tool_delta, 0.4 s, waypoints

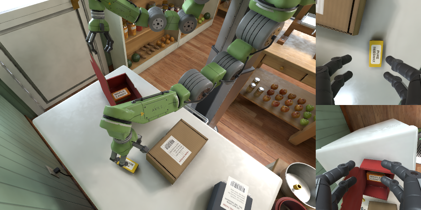R -271 544 739, -6 94 -35, 82 24 51, 49, tips 19 -33 146, 18 33 147, -18 33 147, -18 -33 147. L -86 634 230, 1 100 1, -47 2 -88, 65, tips 18 41 146, 18 -40 147, -18 -40 147, -18 40 147. Base. Camera 1623, 4 81 59, 100 -5 0

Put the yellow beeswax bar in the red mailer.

R500500500500500500500t500500500i500500500m500500500r500500500 L504518523498500500501t500501500i500500500m500500500r500501500 B500500501
